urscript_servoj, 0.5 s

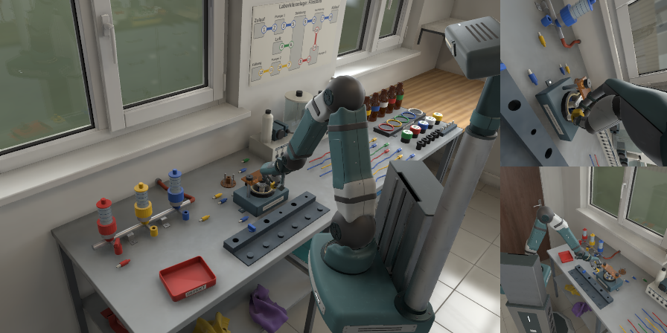R joints 71 18 135 -17 -38, 204 -454 160, -28 -34 -90, 75 -66 2, 6, tips 14 36 124, 21 56 125, 5 57 125. Torso joints 653. Base. Camera 420 813 1025, -8 -85 -53, -100 7 5
servoj([1.2452, 0.3055, 2.3525, -0.3032, -0.6690])
rq_move(240)
set_thumb([0.014, 0.036, 0.124])
set_index([0.021, 0.056, 0.125])
set_middle([0.005, 0.057, 0.125])
set_torso([0.653])
set_base([0.000, 0.000, 0.0000])

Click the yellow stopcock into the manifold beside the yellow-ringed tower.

servoj([0.9806, 0.3001, 2.3649, -0.3231, -0.6516])
rq_move(255)
set_thumb([0.020, 0.071, 0.105])
set_index([0.019, 0.033, 0.113])
set_middle([0.005, 0.043, 0.118])
set_base([0.000, 0.000, 0.0003])
